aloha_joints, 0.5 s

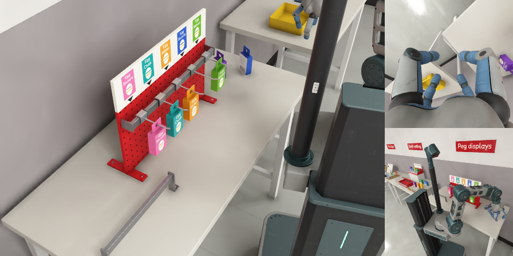R joints 20 -64 7 103 12 58 -46, 537 180 247, 22 5 -98, 20 97 9, 66, tips 0 -42 158, 43 0 158, 0 43 158, -43 0 158. Torso joints 580. Base. Camera -1004 238 1073, 71 19 -67, 25 -97 0
[0.357, -1.110, 0.126, 1.799, 0.217, 1.014, -0.798, 0.41, 0.000, -0.042, 0.158, 0.043, 0.000, 0.158, 0.000, 0.043, 0.158, -0.043, 0.000, 0.158, 0.580, 0.000, 0.000, 0.000]

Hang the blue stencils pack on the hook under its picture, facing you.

[0.181, -0.967, 0.454, 1.497, -0.024, 1.079, -1.400, 0.41, 0.000, -0.042, 0.158, 0.043, 0.000, 0.158, 0.000, 0.043, 0.158, -0.043, 0.000, 0.158, 0.580, 0.000, 0.000, 0.000]
